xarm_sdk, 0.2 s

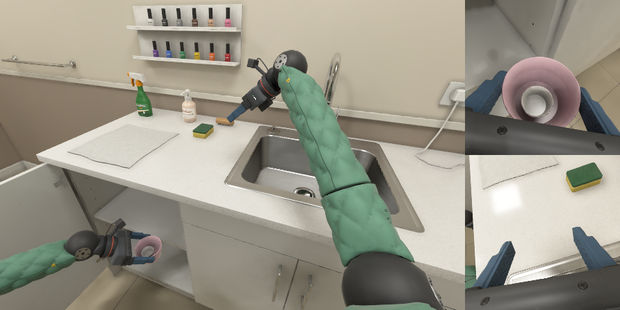R 961 -28 1096, 8 70 -71, 99 -11 0, 80. L 694 214 635, 59 -56 -58, -69 -72 -1, 93. Camera 347 -229 1328, 81 28 -52, 34 -94 2
right.set_servo_cartesian([960.9, -27.9, 1096.5, 180.0, -44.8, 83.9])
right.set_gripper_position(616)
left.set_servo_cartesian([693.6, 213.7, 635.2, -179.4, -54.7, -44.2])
left.set_gripper_position(715)

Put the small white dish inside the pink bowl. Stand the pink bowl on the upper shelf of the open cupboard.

right.set_servo_cartesian([961.3, -27.5, 1096.1, 180.0, -44.9, 83.8])
left.set_servo_cartesian([735.7, 229.8, 629.4, -179.7, -54.7, -42.1])
left.set_gripper_position(676)
